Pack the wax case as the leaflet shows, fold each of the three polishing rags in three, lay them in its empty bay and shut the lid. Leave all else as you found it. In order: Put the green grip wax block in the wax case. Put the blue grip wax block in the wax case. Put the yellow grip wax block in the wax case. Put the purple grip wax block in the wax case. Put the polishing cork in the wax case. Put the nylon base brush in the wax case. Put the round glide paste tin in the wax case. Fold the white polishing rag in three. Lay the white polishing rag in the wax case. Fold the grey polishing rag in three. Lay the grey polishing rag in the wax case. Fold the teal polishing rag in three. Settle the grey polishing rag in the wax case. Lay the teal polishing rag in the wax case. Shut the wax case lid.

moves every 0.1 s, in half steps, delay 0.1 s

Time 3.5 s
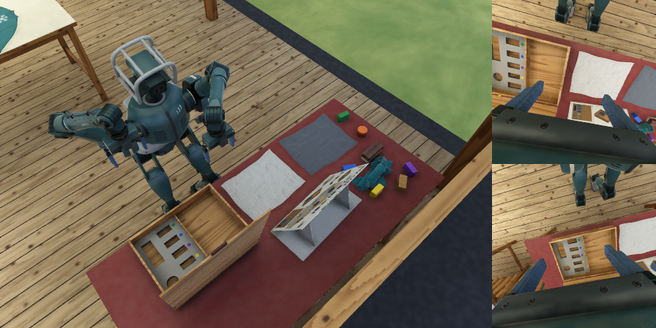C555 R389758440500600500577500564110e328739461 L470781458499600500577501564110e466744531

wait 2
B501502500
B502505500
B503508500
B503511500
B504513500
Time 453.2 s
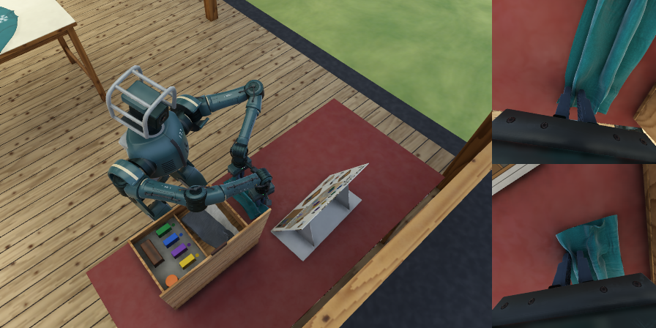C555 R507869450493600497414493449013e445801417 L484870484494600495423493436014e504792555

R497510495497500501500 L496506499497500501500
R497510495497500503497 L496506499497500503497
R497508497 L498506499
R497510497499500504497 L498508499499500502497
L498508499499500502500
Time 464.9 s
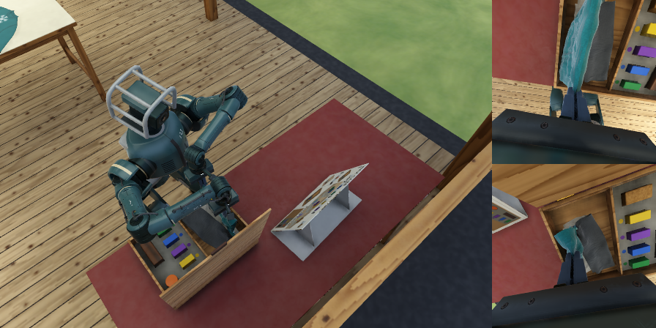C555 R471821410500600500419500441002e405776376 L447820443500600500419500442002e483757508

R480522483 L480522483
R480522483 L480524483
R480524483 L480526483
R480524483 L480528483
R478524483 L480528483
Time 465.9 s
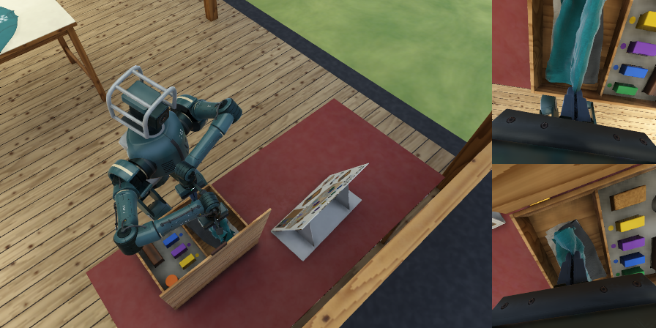C555 R461833402500600500419500441002e393783369 L437833435500600500419500442002e477762495

R480524483 L480528483
R478524483e475506492 L480526483
R478524483 L478526483
R481522481 L480526483
R482522484 L481526486
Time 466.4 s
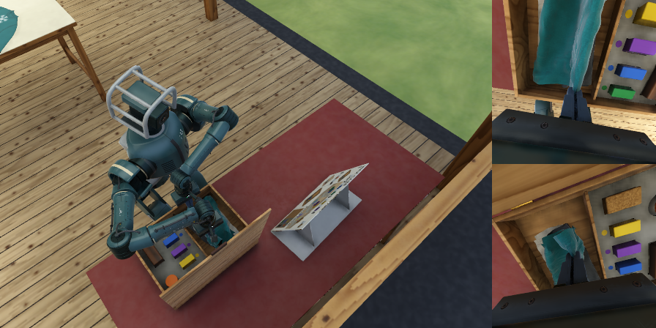C555 R455840397500600500419500441002e387786366 L431840430500600500419500441002e473765488

R488514490 L488516490
hold
R500500500
hold
hold
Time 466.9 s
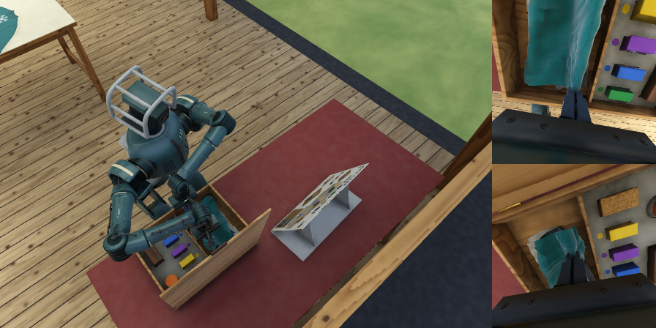C555 R453843395500600500419500441002e384788365 L429844428500600500419500442002e471767485

hold
hold
hold
hold
hold
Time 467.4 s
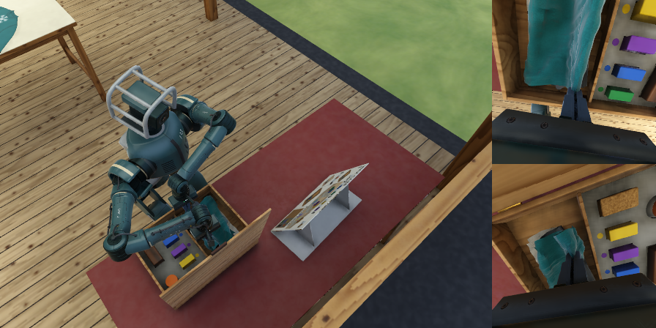C555 R453843395500600500419500441002e384788365 L429844428500600500419500442002e471767485

hold
hold
hold
hold
hold
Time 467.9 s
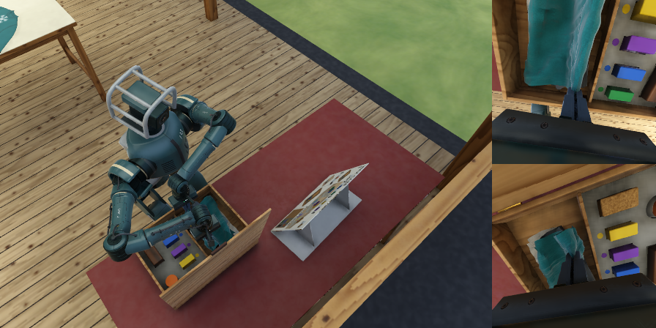C555 R453843395500600500419500441002e384788365 L429844428500600500419500442002e471767485

hold
hold
hold
hold
R500486500 L500486500
R502472501 L501472503
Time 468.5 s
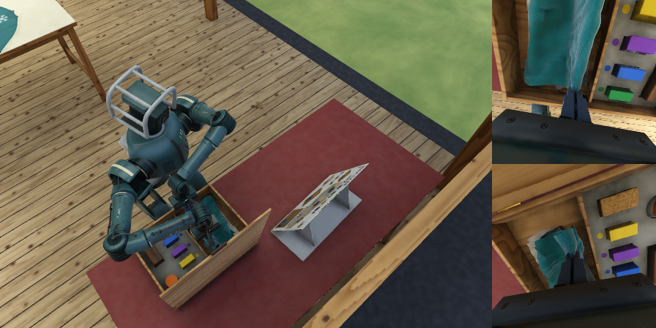C555 R453843395500600500419500441002e384788365 L429844428500600500419500442002e471767485

R504462501 L501464503
R504464501 L501466503
R502464501 L502466501
R502466501 L502466501
R504466501 L501466503
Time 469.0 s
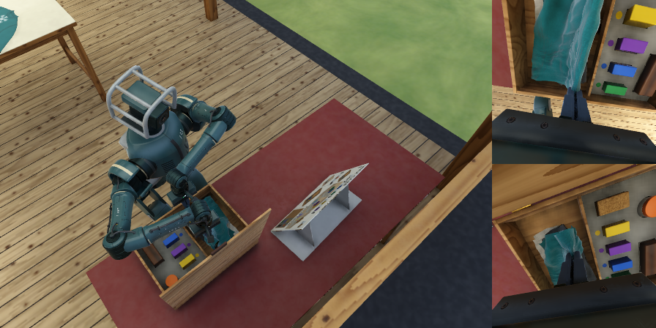C555 R453833395500600500419500441002e384785366 L429834428500600500419500442002e472764488

R504468501 L501468503
R504470501 L501468503
R501470503e502480507 L503468503
R501468503 L503466503
R502468501 L501466503
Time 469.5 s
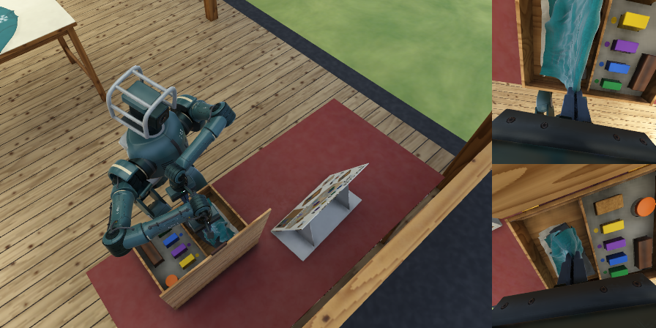C555 R454824396500600500419500441002e385780367 L430825429500600500419500442002e471760491

R504470501 L502468501
R504472501 L502470501
R502482501 L499480502
R500494500
L500500500
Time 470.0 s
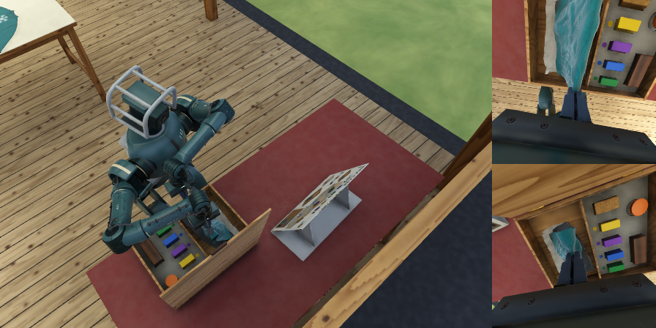C555 R454819396500600500419500441002e386778368 L430819430500600500419500441002e471758492

hold
R500500500
hold
hold
hold
hold
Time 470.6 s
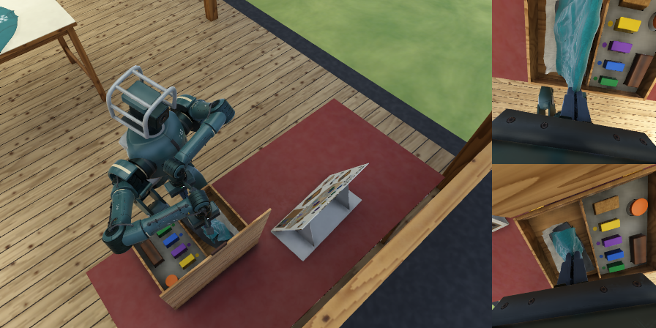C555 R454819396500600500419500441002e386778368 L430819429500600500419500442002e471758492

hold
R497512497 L497514497
R492524493 L492526493
R490532491 L490534493
R490530491 L492532493
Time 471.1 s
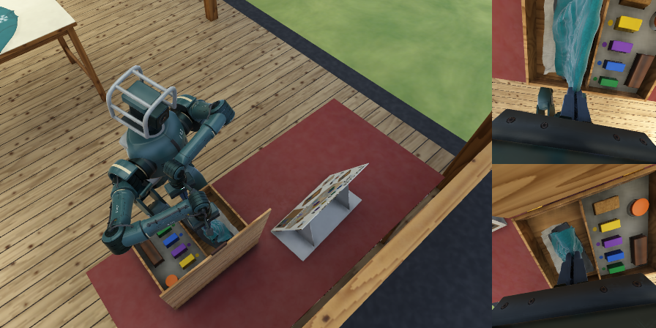C555 R454821396500600500419500441002e385780368 L430822429500600500419500442002e470759491

R492530493 L492532493
R492530493498500499500 L492532493
R492530493 L492532493
R492530493 L494528494
R494528494e489506496 L494528494
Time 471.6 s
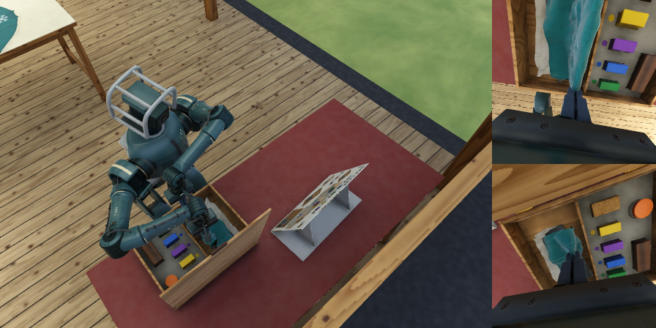C555 R451829394500600499419500441002e382784366 L427830427500600500419500442002e469762487

R494528494 L494530494499498502500
R494528494 L493530496
R492530493 L494530494500500500500
R492530493 L494532494
R493526496 L493528496
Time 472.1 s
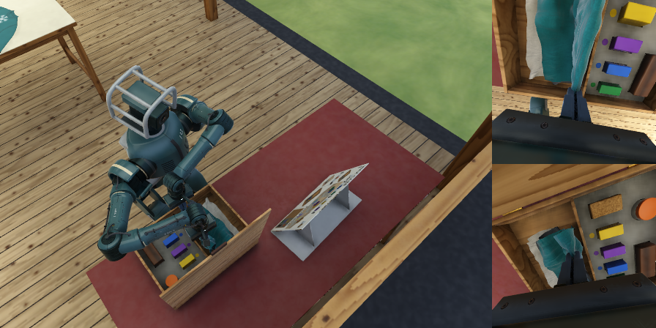C555 R449837392500600499419500441002e379786365 L426838425500600500419500441002e469766484

R497516497 L495516496
L498506499
hold
hold
L500500500
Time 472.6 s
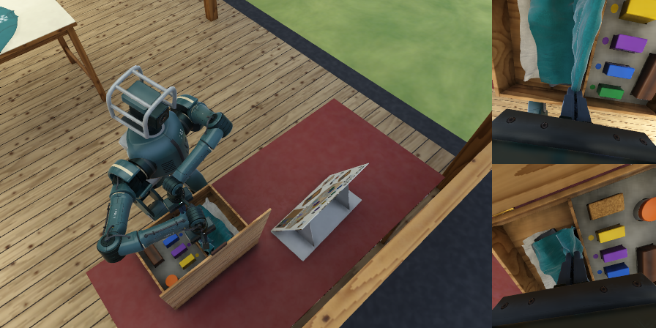C555 R449840391500600499419500441002e378788364 L425842425500600500419500441002e468767482

hold
hold
R508508507499500502500 L506508506497500501500
R515518513 L515516513497500503500
R520522517497498503500 L520522517497500503500
R518522516497498503500 L518522516499500504500
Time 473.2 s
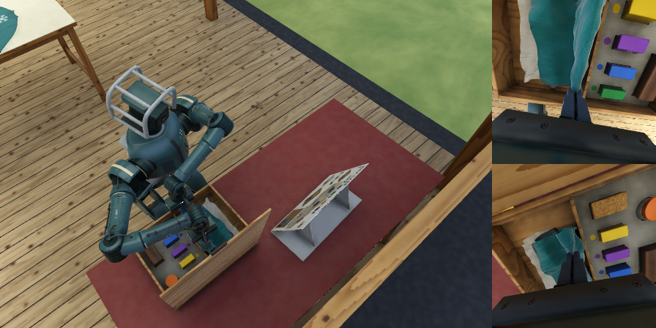C555 R450842393499600499419499441002e381788364 L426843426499600499419498441002e470768484

R518522516497500503500 L518520516499500504500
R519522514499500504500 L519520514496502505500
R518522516499500504500 L518520516
R518522516497500503500 L518520516497500503500e518500516
R519520514496500505500 L519518514496500505500
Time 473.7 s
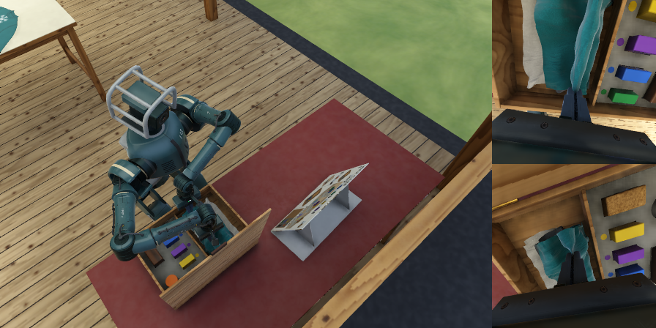C555 R455848397496600497419495441002e389789366 L431849430495600496419494442002e476769488

R517516514496500505500 L517518514496500505500
R517516514496500505500 L517518514496500505500
R515516513496500505500e532498512 L515516511496500505500
R515518513496500507500e535496515 L517516514496500507500
R517516514496500507500 L517516514496500507500
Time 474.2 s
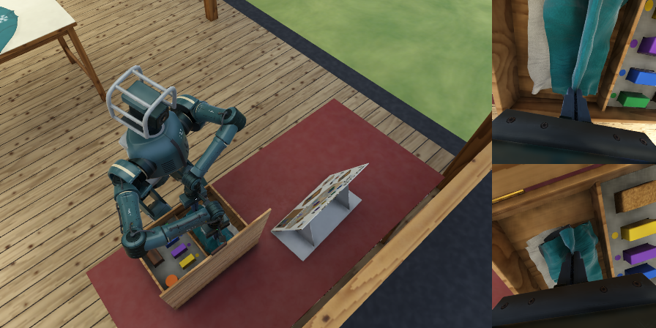C555 R459852400491599494420489441002e398789369 L435854433491599493419489442002e482771492

R517516514494500505500 L517516514496500505500
R515516513494500505500 L515516513496500505500
R515516513496500505500 L515514513496500505500
R518514516498500506500 L517512514496500505500
R518514516499500504500 L516512516497500503500
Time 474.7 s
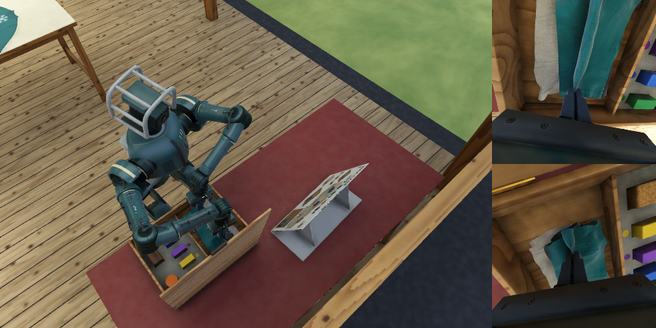C555 R463857404486598489420482442002e407790373 L440858437486598489420482442002e488774498

R515512513497500503500 L517512514497500503500
R510508507 L510508509
L503504503499500502500
R500500500
hold
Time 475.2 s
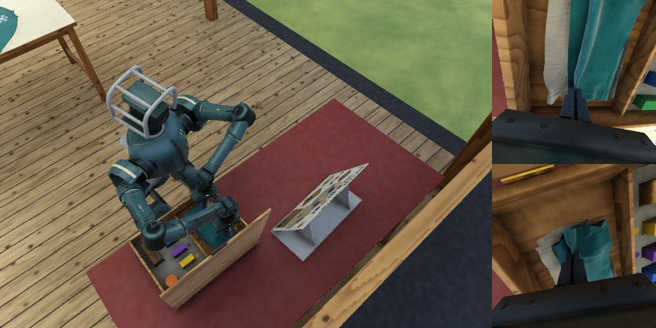C555 R467859407483598488421479443002e413791376 L443860440483598487421479443002e491775502

hold
R503500503500500500510 L504498501500500500510
R505500504501500498512 L507498504501500498512
R506500506 L508500507
R506500506503500499509 L506500506503500499507
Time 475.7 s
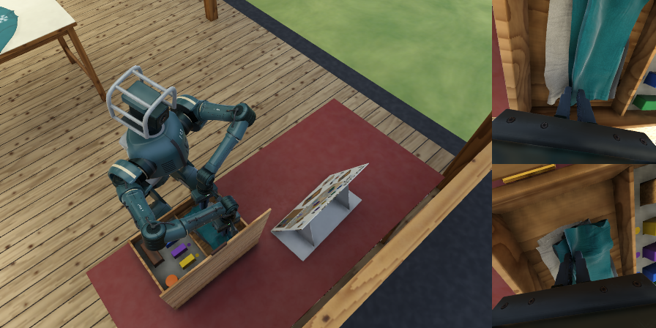C555 R467859407484598488421480443012e413791376 L443860440484598488421479443014e492775502

R506500506 L506500506
R506500506501500498508 L507500504501500498508
R506500506 L508502507501500498500
R508502507501498498507 L506500506503500499507
R508502507 L506500506503500499500
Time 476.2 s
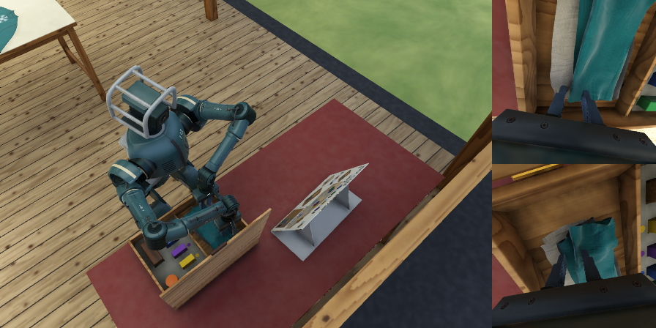C555 R469859409485598489420481442029e414792376 L445860442485598489420481442029e492775504

R506500506503500499500 L507500504
R503500503 L505500504
hold
hold
hold
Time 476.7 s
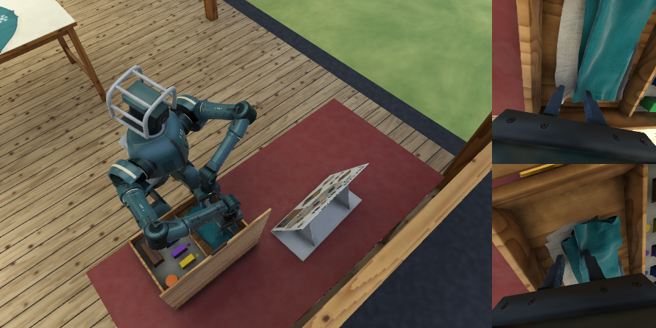C555 R470859410486598490420483442036e415792377 L446860443485598490420482442036e492775505

R502494501501500496500 L501496503504500495500
R505490504504500493500 L505492506505500491500
R508482507508500488500 L506484506508500488500
R508478507509500486500 L508480507511500487500
R505476504508502488500e478486489 L505478504508502488500
R502476501506500494500 L501476503505502491500
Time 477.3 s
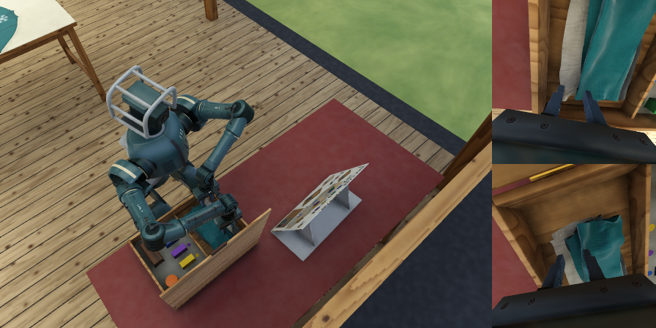C555 R472856411494600495419493441036e411791374 L448857444494600496419493442036e488770502

R502474501504500495500 L502474501504500495500
R502476501504500495500 L500476500504498495500
R500478500504500495500 L500480500503500497500
R500482500503500497500 L500482500503500497500
R500486500 L500486500503500497500
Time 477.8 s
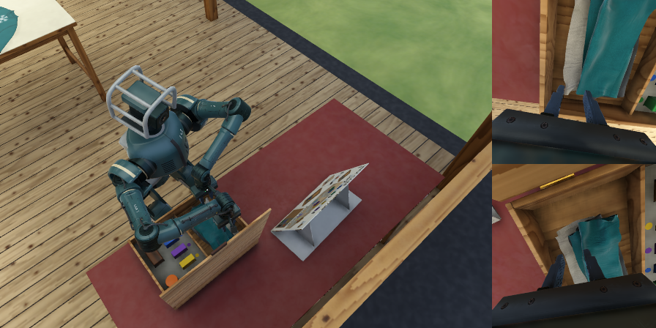C555 R472850411499600499419499441036e408789373 L448851444499600499419498442036e486767502

R500490500 L500490500
R500496500501500498500
hold
hold
hold
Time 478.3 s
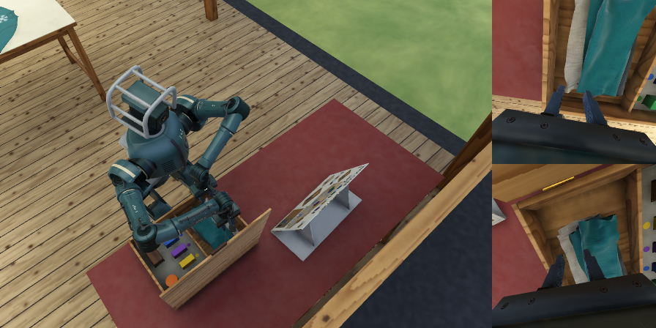C555 R472848411501600500419500441036e407788373 L448849444500600500419500442036e486765502

R494484500499508502500 L501486504
R487466500499516502503 L503468511
R480444502500526500500 L509450519
R476432503502534501503e475464499 L512444529500500500505
R475424499501538498500e471460499 L522456543500498500500
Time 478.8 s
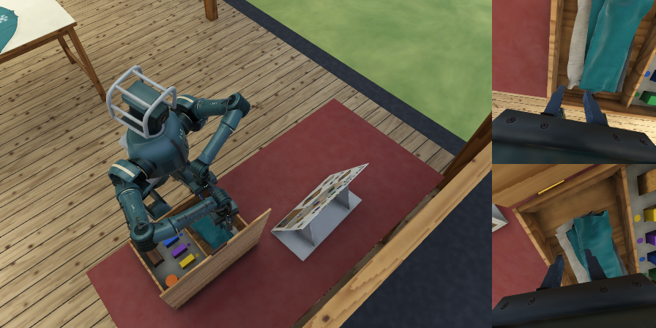C555 R470842411500600500413500450039e405785373 L449843446500600500419500441036e486763506

R477424493497536495503e467462498 L533470554500498500510
R479428485495534490500e463466497 L542482561502498501500
R481430479493534487500e459468496 L543486564502496501515
R482430476494534486500e461470498 L543488564
R482428476492534485505e462470501 L543486564500498500506
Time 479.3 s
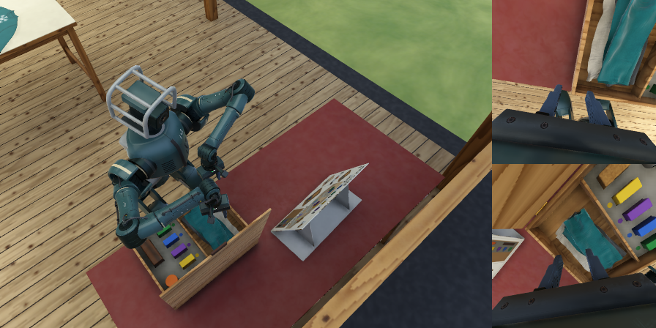C555 R464822409506600496402505481044e396776372 L457835460500600500420500440050e491760524

R481430475492534485500e463470503 L543486564500498500500
R482430476492534485500 L543486564500496500505
R481428475492534485500 L543486564
R481428475492534487504 L543486564503498499505e497514583
R481428473492534487500 L543486564503498499500e492514579
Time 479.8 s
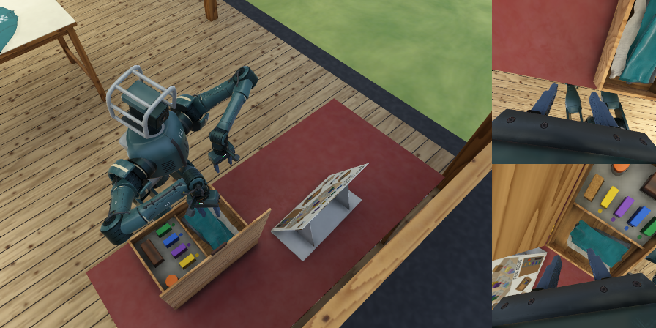C555 R459804402518597485402519511049e386768373 L469832477500600499422499438061e494763546

R483430474492532485500 L542486561500498500503
R484428470493532483500 L537488556500498500500
R490426465493532483504e477474514 L531490548
R498422453492528479500e479474514 L523492534503498499500
R507420445491526476500 L516496524
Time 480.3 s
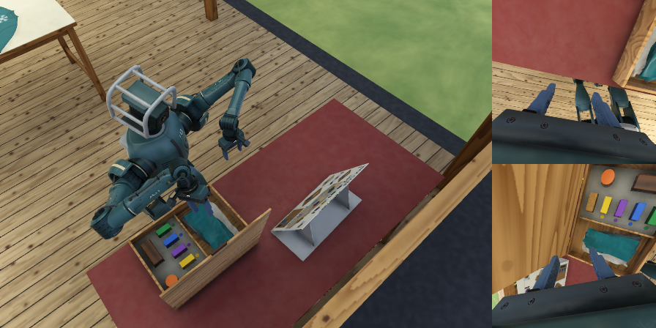C555 R455785395525593472414534537057e380762375 L479829492500600500423500437069e492769566

R513420439489524474500 L509498511500498500500
R515418438490524472500
R515416438490522472500
R513416437490524472503e495480515
R515424438490524472500e497480516
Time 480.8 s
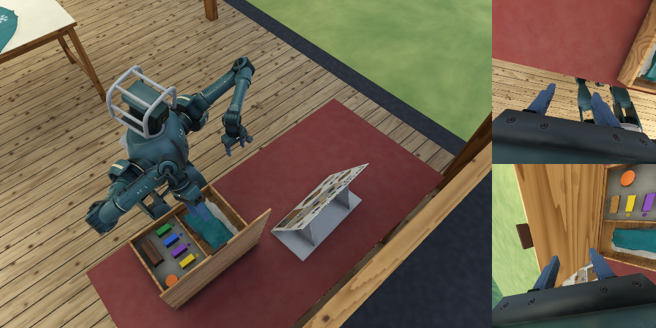C555 R458761378540581457437559551058e377757379 L481828495500600500423500436069e492770569

R517436440489522474500
R521468448493514483500
R522502457496508492500
R520520469
R517520480
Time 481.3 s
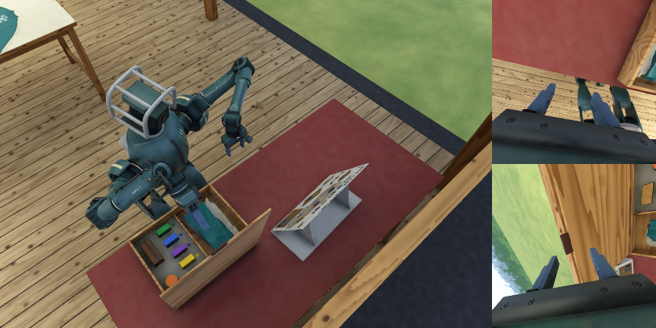C555 R463752365545571446454570555060e379756379 L481828495500600500423500436069e492770569

R507512490
hold
hold
hold
L495502484499500497500
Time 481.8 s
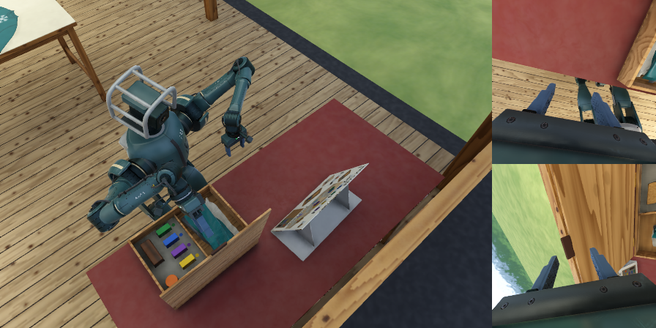C555 R464754362545571446454570555060e379757379 L481828495500600500423500436069e492770569

L491504463497500497497
R500500500 L485506441497500495500
L481508427495500494497e509468425
L477510419494500494500e505466418
L478510418492500493497
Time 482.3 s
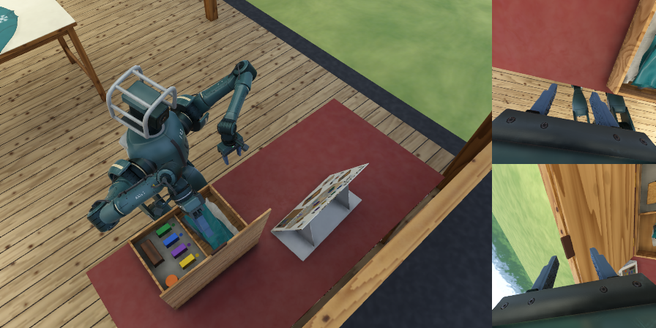C555 R464754363545571446454570555060e379757379 L477830480505600497424502436063e494764553

L478510418492500493500
L480508418494500494496
L480508418494500492500
L477510419494500492497
L477508419492500493500
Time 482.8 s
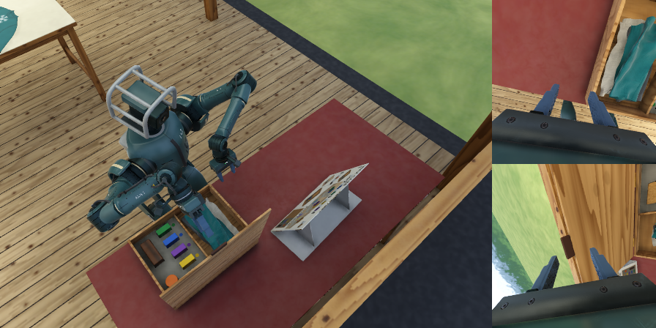C555 R464754363545571446454570555060e379757379 L472832461511599492424503435053e493760535

L479508420492500493497e478492424
L480508418492500493500e473492425
L478508418494500492497
L479508420494500494500
L479510420494500494497
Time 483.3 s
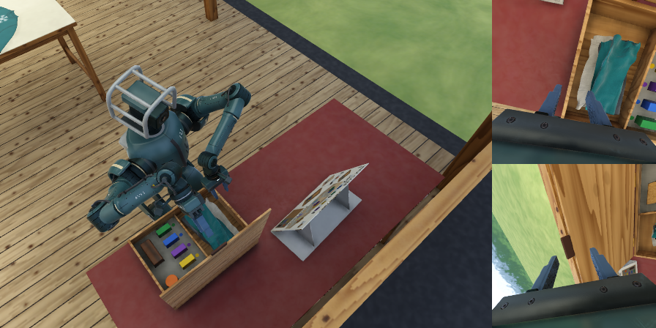C555 R464754363545571446454570555060e379757379 L466834439517598487424505435047e487758514

L481512419494500494500
L485516420494500494500
L495524423
L502532425
L507536425
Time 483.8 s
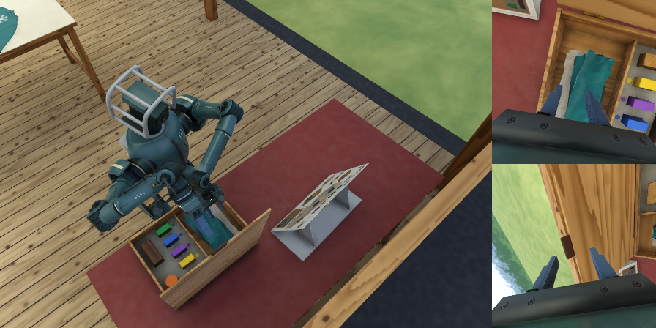C555 R464754363545571446454570555060e379757379 L463839419521596483425505435044e479763496

L509538425498502499497
L508538427
L508540433
L507542450
L505544470
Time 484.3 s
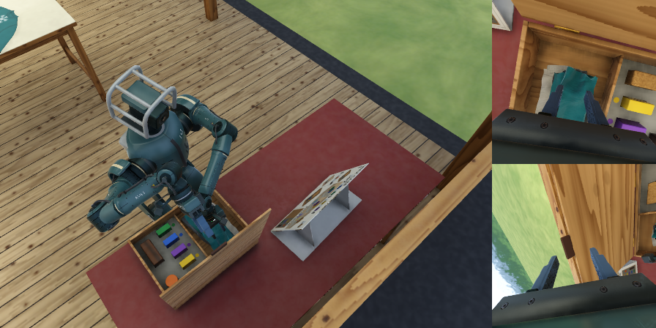C555 R464754363545571446454570555060e379757379 L465849400521596483424505435041e473776481

L502536486
L502528494
hold
L500506500
hold
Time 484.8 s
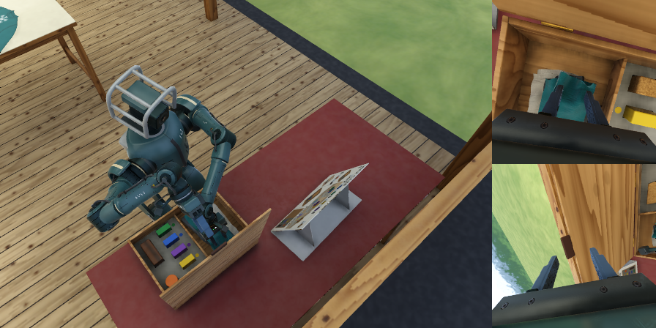C555 R464754363545571446454570555060e379757379 L465856397522596482424505435041e471782477

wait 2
L500504500
L500508500
L500512500e506516500
L500512500e510520501
L502512501
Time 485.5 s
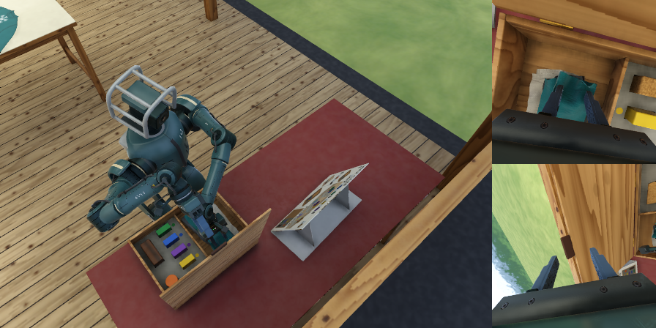C555 R464754363545571446454570555060e379757379 L465858397522596482424505435041e471784476

L500510500
L500512500
L500512500
L500512500
L500512500
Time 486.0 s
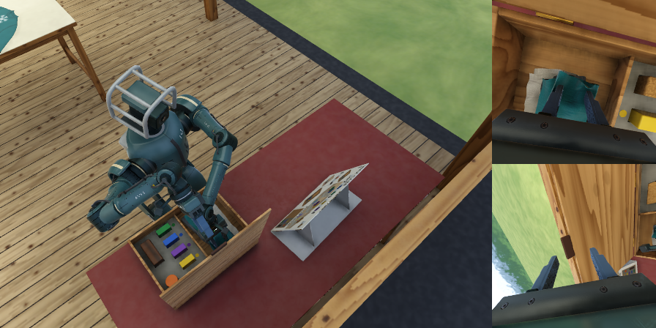C555 R464754363545571446454570555060e379757379 L465861397522596482424505435041e472786476

L500512500
L500512500
L500512500
L500512500e504514499
L500512500e506518500
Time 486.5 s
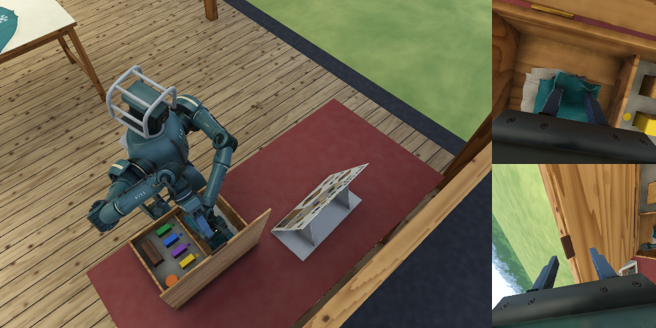C555 R464754363545571446454570555060e379757379 L465864397522596482424505435041e472788476

L500510500e506518500
L500506500e503510499
Le502504501
hold
hold
L500492500
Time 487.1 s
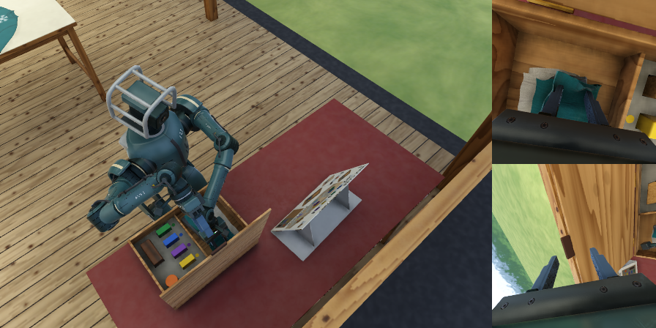C555 R464754363545571446454570555060e379757379 L465866397522596482424505435041e473791476

L500482500
L500468500
L499460502500498500500
L499456510
L497458516
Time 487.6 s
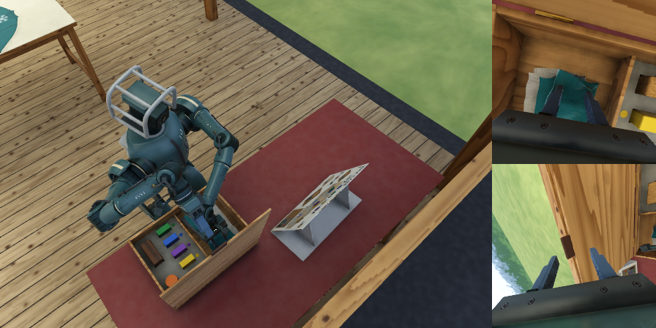C555 R464754363545571446454570555060e379757379 L465860397522596482424505435041e473788477

L495458522
L497460522
L498464520
L499472516
L498480514
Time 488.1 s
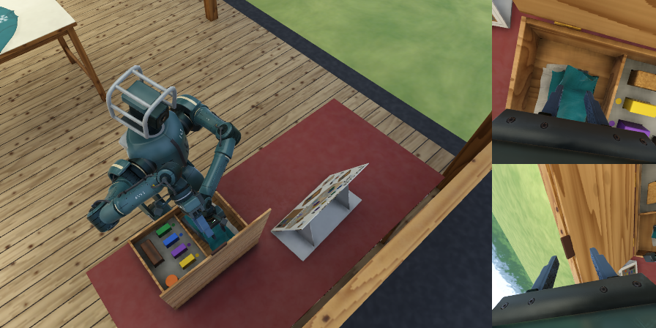C555 R464754363545571446454570555060e379757379 L465849402522596482425505434041e476780481

L498486508
L499492504
hold
hold
hold
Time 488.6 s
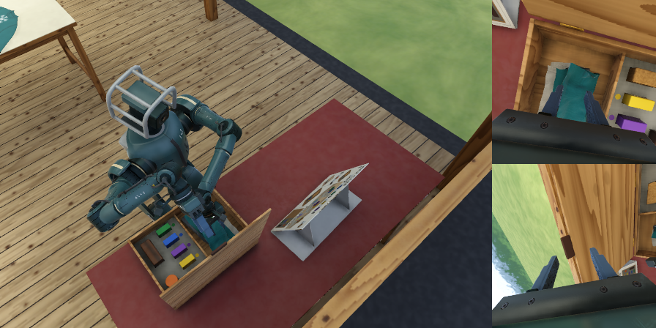C555 R464754363545571446454570555060e379757379 L464846404522596482425505434041e477778483

R501502498 L503494518
R503504497 L505484537500500500506
R506506495 L511472560
R506508495498500499500 L513466578500502500510
R504508493 L517466587
